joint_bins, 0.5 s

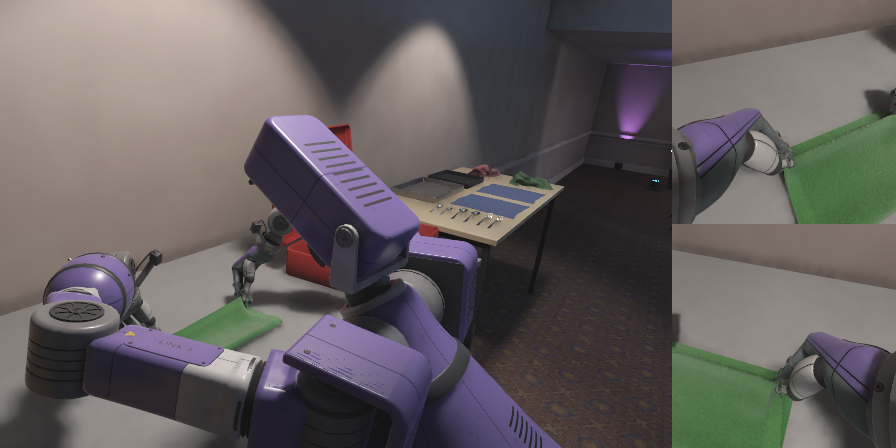R joints 122 70 -84 96 93 -66 49, 556 -294 36, -24 47 -85, 91 -19 -37, 0, tips 15 43 124, 22 52 126, 4 44 122, -12 47 122. L joints 133 20 -101 76 104 -55 51, 598 -51 37, -43 -36 -83, -90 24 37, 0, tips 18 -44 124, 22 -57 128, 5 -44 122, -13 -47 122. Torso joints 251. Base. Camera -65 598 604, 38 -87 -31, -90 -42 9

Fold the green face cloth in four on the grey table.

128 125 128 122 130 126 125 0 128 128 128 128 128 128 128 128 128 128 128 128 127 126 128 124 129 127 126 0 128 128 128 128 128 128 128 128 128 128 128 128 128 128 128 128
